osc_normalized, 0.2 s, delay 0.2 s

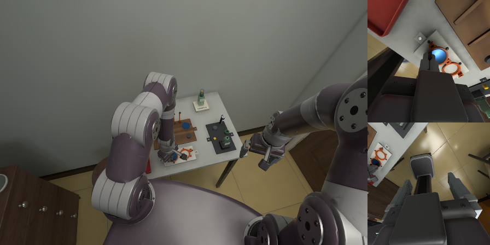R 330 -162 312, 0 0 -100, 0 -100 0, 94. L 332 196 43, 1 0 -100, 91 -41 0, 6. Base. Camera 10 20 933, 53 16 -84, 29 -96 0

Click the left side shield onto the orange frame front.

[0.000, 0.000, 0.000, 0.000, 0.000, 0.000, -1.00, -0.002, -0.002, -0.008, 0.000, 0.000, 0.000, 1.00, 0.000, 0.000, 0.000]
